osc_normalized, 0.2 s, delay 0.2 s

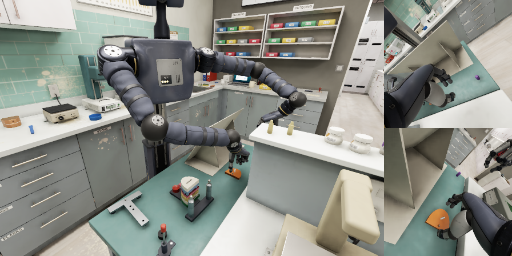R 369 211 48, 0 0 -100, -28 96 0, 70, tips 15 4 124, 24 89 126, 6 89 126, -10 40 66, -21 39 60. L 361 440 171, 0 -1 -100, 90 44 0, 23, tips 15 -28 124, 24 -66 126, 6 -66 125, -10 -40 66, -21 -39 59. Base. Camera 867 -377 566, -77 51 -39, 55 84 1

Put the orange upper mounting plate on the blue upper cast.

[-0.003, -0.003, -0.081, 0.000, 0.000, 0.000, -0.45, 0.000, 0.000, 0.000, 0.000, 0.000, 0.000, 0.000, 0.000, 0.000, 0.000, 0.000, 0.000, 0.000, 0.000, 0.000, 0.000, 0.000, 0.000, 0.000, 0.000, 0.000, 0.52, 0.000, 0.000, 0.000, 0.000, 0.000, 0.000, 0.000, 0.000, 0.000, 0.000, 0.000, 0.000, 0.000, 0.000, 0.000, 0.000, 0.000, 0.000]
